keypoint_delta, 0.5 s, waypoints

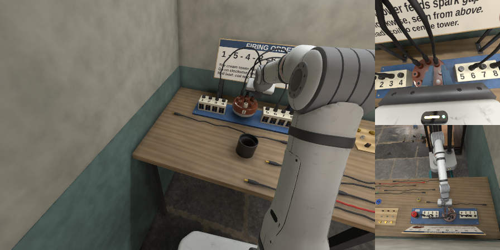R 336 442 699, 21 76 62, 94 3 -35, 19. Base. Camera 599, 0 68 73, 100 0 0

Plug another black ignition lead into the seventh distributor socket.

R571499432455528461445550430 B500500500
